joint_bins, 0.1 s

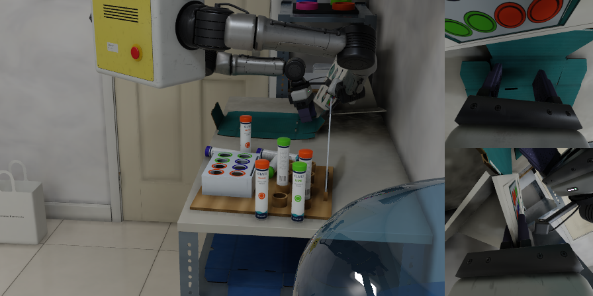R joints 82 48 -118 87 -114 -18 44, 641 -220 993, 65 71 -29, -57 70 44, 3. L joints 59 -6 -70 53 54 -71 -10, 592 -135 901, 14 -27 -95, -90 -43 -1, 59. Torso joints 420. Base. Camera -1097 -1389 1528, 67 66 -34, 70 -71 0

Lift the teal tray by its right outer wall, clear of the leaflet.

128 128 127 127 127 127 130 0 133 120 131 106 136 129 104 145 128 128 128 128
